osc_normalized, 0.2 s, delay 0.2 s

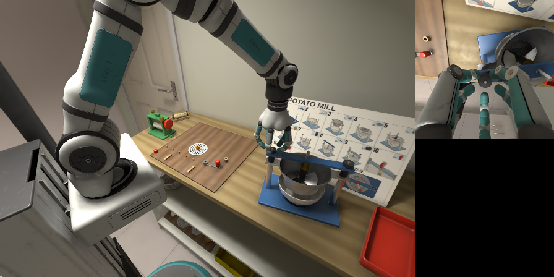R 569 -131 1233, 0 0 -100, -54 -84 0, 40, tips 0 -28 146, 27 -8 147, 16 23 146, -17 23 146, -27 -8 147. Base. Camera 96 -456 1650, 44 70 -56, 81 -58 -10

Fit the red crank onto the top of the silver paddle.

[-0.091, 0.248, -0.018, -0.002, -0.003, 0.205, 0.49, 0.000, 0.000, 0.000, 0.000, 0.000, 0.000, 0.000, 0.000, 0.000, 0.000, 0.000, 0.000, 0.000, 0.000, 0.000, 0.000, 0.000, 0.000]
